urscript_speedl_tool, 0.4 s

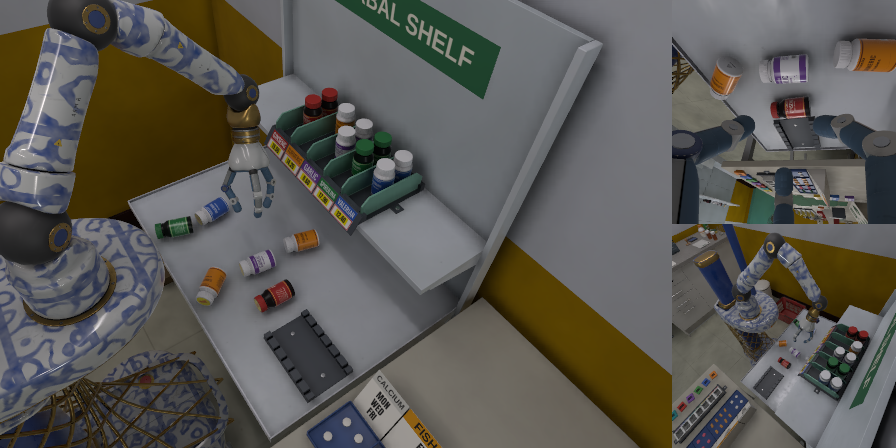R -146 799 734, 9 88 -47, 98 -16 -11, 59, tips 0 -38 147, 32 19 147, -32 18 147. Base. Camera 1728, 4 76 65, 100 -5 0

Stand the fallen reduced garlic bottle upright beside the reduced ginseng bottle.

speedl(in_tool([-0.023, -0.033, 0.130, 0.75, -0.29, 1.29]), a=5)
rq_move(150)
set_thumb([0.000, 0.000, 0.000])
set_index([0.000, 0.000, 0.000])
set_middle([0.000, 0.000, 0.000])
set_base([0.000, 0.000, 0.000])
